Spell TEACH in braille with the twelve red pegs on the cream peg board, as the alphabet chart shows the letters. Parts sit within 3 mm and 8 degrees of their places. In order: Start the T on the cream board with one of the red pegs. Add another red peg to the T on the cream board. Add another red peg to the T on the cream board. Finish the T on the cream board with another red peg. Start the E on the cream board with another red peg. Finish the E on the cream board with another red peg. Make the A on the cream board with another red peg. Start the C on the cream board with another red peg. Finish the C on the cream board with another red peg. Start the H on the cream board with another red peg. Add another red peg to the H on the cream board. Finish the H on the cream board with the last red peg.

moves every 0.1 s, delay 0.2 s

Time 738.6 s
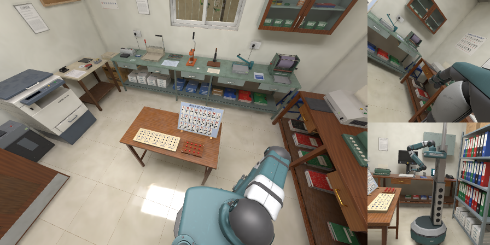C551 R593732304532588535565453559096t515488623i521606624m504606625e605636310

hold
B500500502
B500500507
B500500515
B500500522
B500500529
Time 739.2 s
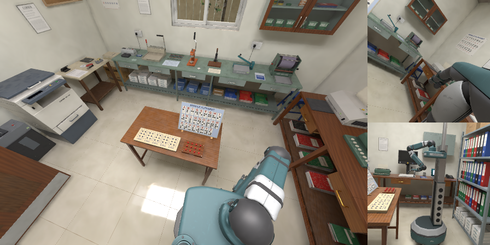C551 R593732304532588535565453559096t515488623i521606624m504606625e605636310

B500500536
B500500543
B500500549
R499500500 B500500554
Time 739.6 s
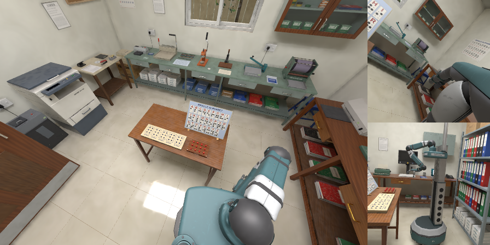C551 R593732304532588535565453559096t515488623i521606624m504606625e606636309

B500500560
B500500565
B500500570
B500500573
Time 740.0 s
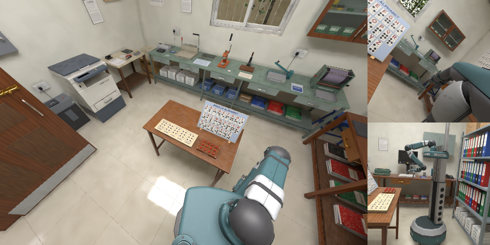C551 R593732304532588535565453559096t515488623i521606624m504606625e607636308

R500500501 B500500577
B500500580
B500500582
R499500500500500500500 B500500584
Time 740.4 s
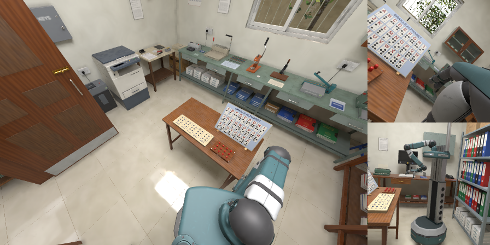C551 R593732304532588535565453559096t515488623i521606624m504606625e607636308

B500500585
B500500586
B500500586
B500500585
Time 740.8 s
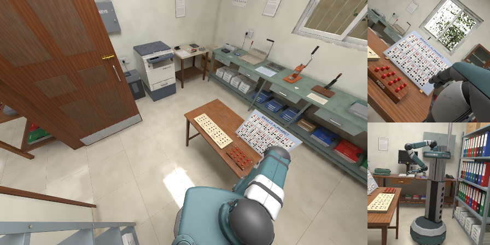C551 R593732304532588535565453560096t515488623i521606624m504606625e607636308

B500500583
B500500581
B500500578
B500500575
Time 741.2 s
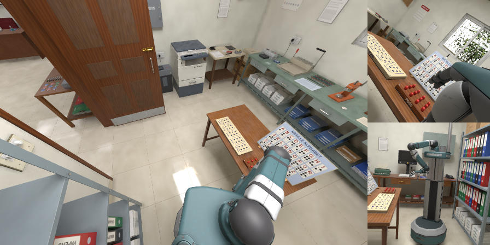C551 R593732304532588535565453560096t515488623i521606624m504606625e607636308

B500500572
B500500567
B500500562
R501500500 B500500557
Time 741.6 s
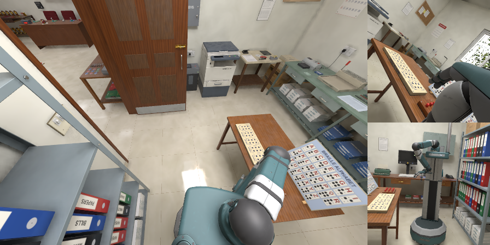C551 R593732304532588535565453560096t515488623i521606624m504606625e607636309

B500500551
B500500545
B500500538
B500500532
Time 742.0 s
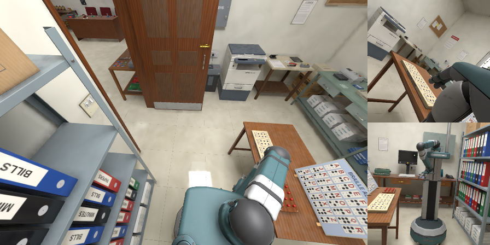C551 R593732304532588535565453559096t515488623i521606624m504606625e606636309

B500500525
B500500518
R500500499 B500500510
B501500503
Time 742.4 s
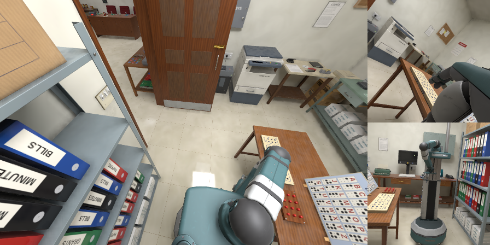C551 R593732304532588535565453559096t515488623i521606624m504606625e605636310

B508500500
B519500499
R501500502 B531500499
B542500499
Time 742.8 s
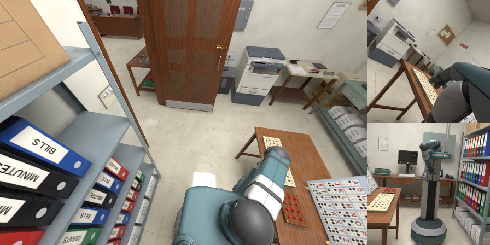C551 R593732305532588535565453559096t515488623i521606624m504606625e605636310

B552500499
B559500499
B563500499
B565500499
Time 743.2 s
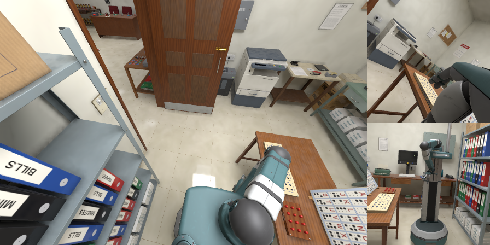C551 R593732305532588535565453559096t515488623i521606624m504606625e604636307

B565500499
B564500499
B560500499
B553500499
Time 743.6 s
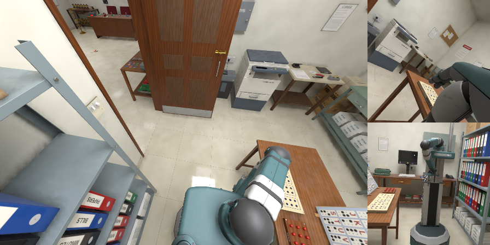C551 R593732304532588535565453559096t515488623i521606624m504606625e604635307

B544500499
B533500499
B522500500
B511500500
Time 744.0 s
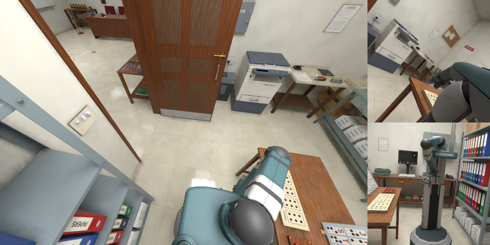C551 R593732304532588535565453559096t515488623i521606624m504606625e605635307

B503500497
B499500490
B499500480
R500500500500500500500 B500500470
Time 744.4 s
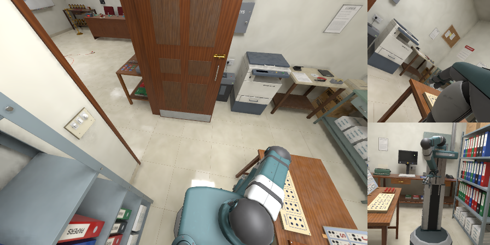C551 R593732304532588535565453559096t515488623i521606624m504606625e605635310

B500500462
R501500500 B500500455
B500500447
B500500440
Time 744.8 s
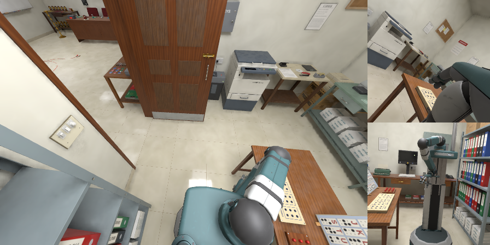C551 R593732304532588535565453559096t515488623i521606624m504606625e604636311

B500500434
B500500429
B500500424
B500500421
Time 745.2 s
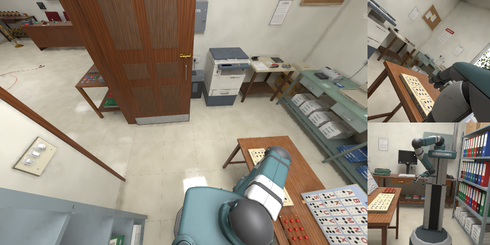C551 R593732304532588535565453559096t515488623i521606624m504606625e603635311

B500500419
B500500418
B500500416
B500500417
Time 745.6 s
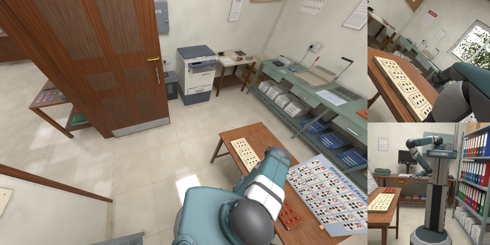C551 R593732304532588535565453559096t515488623i521606624m504606625e603635312

B500500419
B500500421
B500500425
B500500430
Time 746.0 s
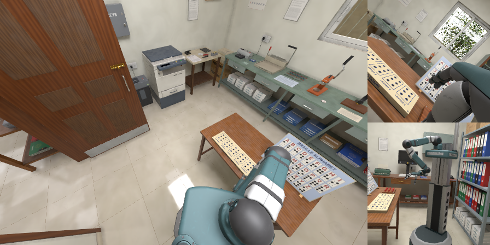C551 R593732304532588535565453559096t515488623i521606624m504606625e603635312

B500500435
B500500441
B500500448
B500500456
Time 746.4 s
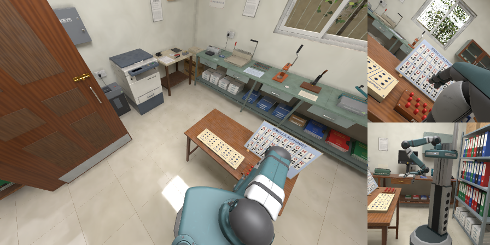C551 R593732304532588535565453559096t515488623i521606624m504606625e604635311

B500500464
B500500473
B500500482
B500500491
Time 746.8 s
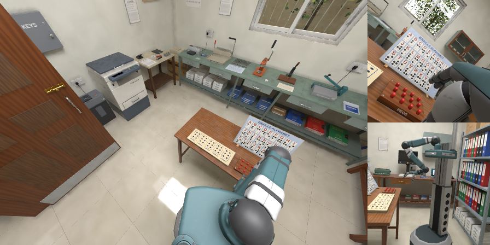C551 R593732304532588535565453559096t515488623i521606624m504606625e604635310

R499500500
hold
hold
hold
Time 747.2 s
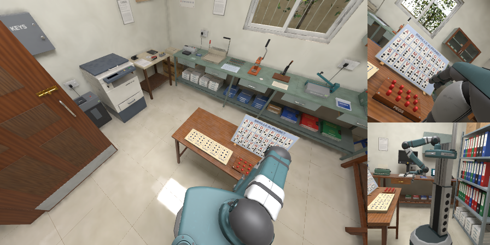C551 R593732304532588535565453559096t515488623i521606624m504606625e605635310

R509494504499501500500t500506501i500494501m500493500
R519487508499503500500t500512501i500488501m500488500
R529481512498504501500t500512501i500486501m500488500
R536477515497504501500t500512500i500489500m500488500
R540473517497504501500t500512500i500489500m500488500
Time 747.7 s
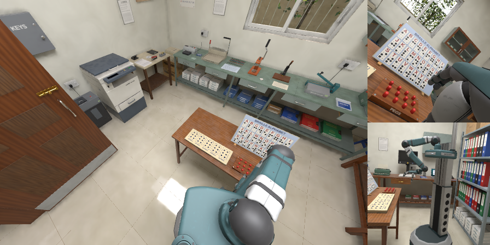C551 R597729306533588533566453559090t515494624i521599626m504600625e607630309

R540473517497504501500t500512500i500489500m500488500
R534477514497503501500t500512500i500489500m500488500
R527482511498502501500t500511500i500488500m500488500
R519487507t500510500i500488500m500488500
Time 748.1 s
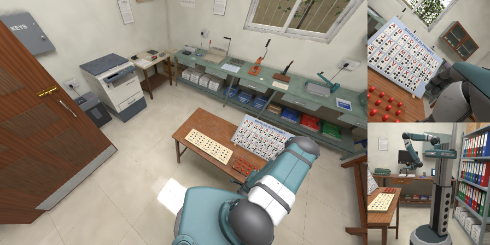C551 R613719313533590528570457557060t515509624i521583626m504584625e611606306

R512492504499501500500t500509500m500489500
R506496502t500509500i500494500m500495500
Rt500503500i500496500m500496500
Rt500504500
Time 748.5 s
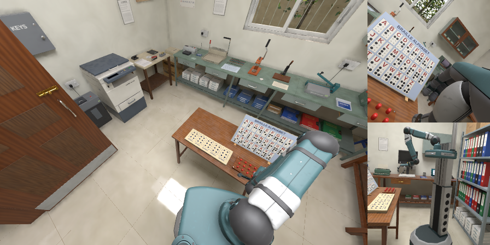C551 R622713316532591525572459556033t515522625i521569626m504570626e610593302

Rt500504499i500496499m500497499
Rt500501500i500499500m500499500
R500504500t500501500i500501500e500504500
R500510500e500510500
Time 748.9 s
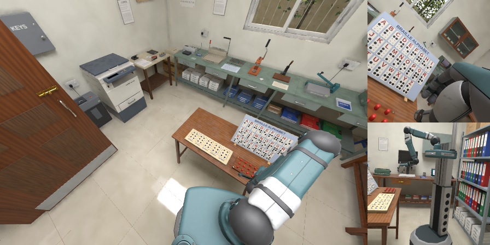C551 R622713316532591525572459556022t515528624i521564625m504565625e610593302

R500516500i500501500e500516500
R500521500e501522500
R500525500e501526501
R500525500e501526501
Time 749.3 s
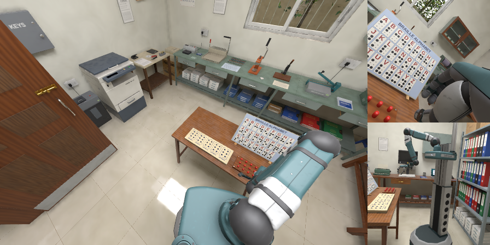C551 R622713316532591525572459556022t515528624i521566626m504565625e610592302

R500520500e500521500
R500519500e500519500
R500520500e500520500
R500519500e500519500
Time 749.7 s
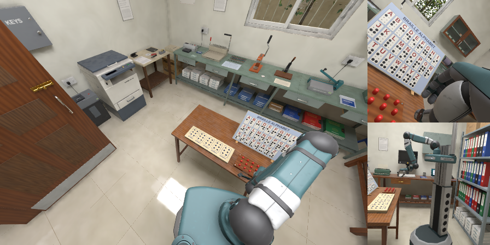C551 R622715316532591525572459556022t515528624i521566626m504565625e611594302

R500517500e499517500
R500519500e500519500
R500520500e500520500
R500519500e500519500
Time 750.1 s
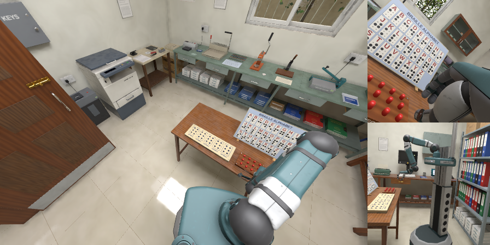C551 R622715316532591525572459556022t515528624i521566626m504565625e611594302

R500519500e500519500
R500518500e500519500
R500516500e499516500
R500511500e498510499
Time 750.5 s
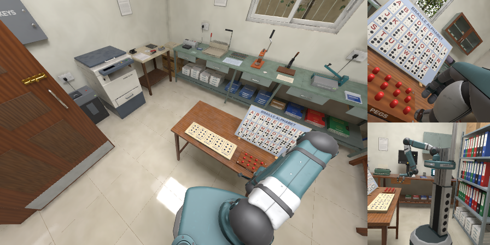C551 R622715316532591525572459556022t515528624i521566626m504565625e611594302

hold
hold
hold
hold
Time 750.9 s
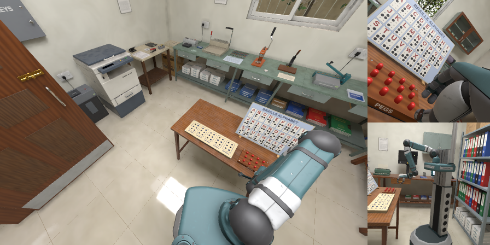C551 R623713316532591525572459556022t515528624i521566626m504565625e610593302

hold
R507501507499500502500
R516502514497500505500
R524504522494499507500
R529504526492499509500
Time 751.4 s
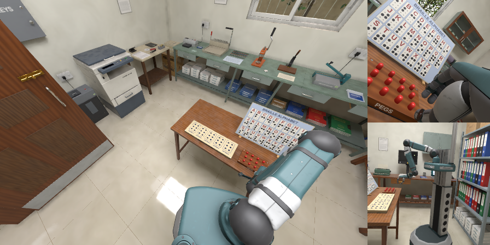C551 R624713317531592524573460556022t515528624i521566626m504565625e610592302

R533503530492499510500
R535503531492499510500
R533504530492499510500
R530505528492500510500
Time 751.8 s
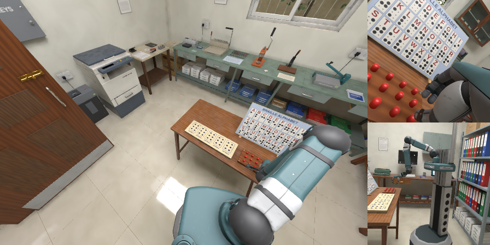C551 R635715328519597515576475560022t515528624i521566626m504565625e607583300

R525506522493500509500
R518508516494500507500
R510508509496500505500
R505506504498500503500
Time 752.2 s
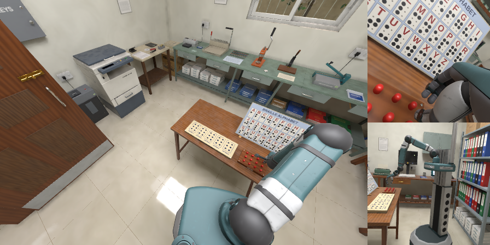C551 R647718339505600504578493563022t515528624i521566626m504565625e606582301

R502502502499500501500
hold
hold
R501512499
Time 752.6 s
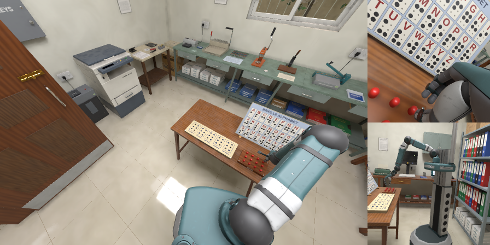C551 R650720341500600500578500563022t515528624i521566626m504565625e607584301

R503523499
R503524500
R501518500t500505500i500494500m500495500
R500512500
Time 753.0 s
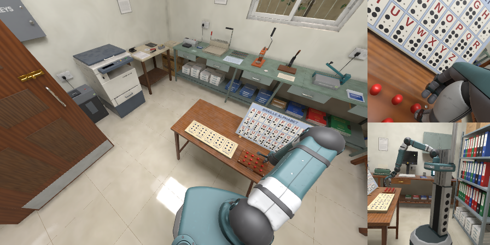C551 R651725341500600500578500563022t515528624i521566626m504565625e609589302

R500507500t500505500i500494500m500494500
Rt500505500i500494500m500494500
R500501500t500504500i500496500m500494500
Rt500499500i500500499m500497500
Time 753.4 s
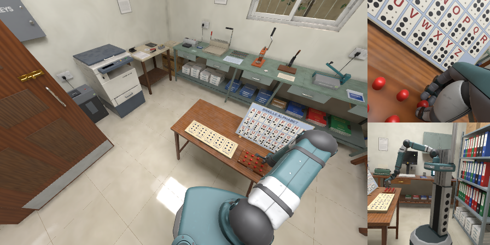C551 R651730341500600500578500563013t515533624i521560626m504560626e610594303

Rt500506498i500495498m500498498
Rt501512496i499492497m500497498
R500500499
R500494499
